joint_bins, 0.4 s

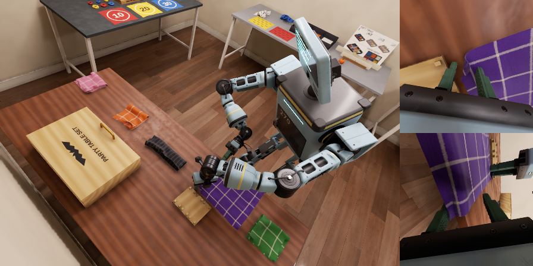R joints 88 26 -113 117 -20 -67 7, 450 8 0, 78 46 -43, 37 23 90, 64. L joints 105 15 -92 55 83 -79 -54, 634 129 18, 1 -1 -100, -100 8 -1, 38. Torso joints 404. Base. Camera 974 504 1005, -35 -54 -76, -92 33 19

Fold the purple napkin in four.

129 128 128 129 129 127 127 149 128 128 128 128 128 128 128 88 128 128 128 128
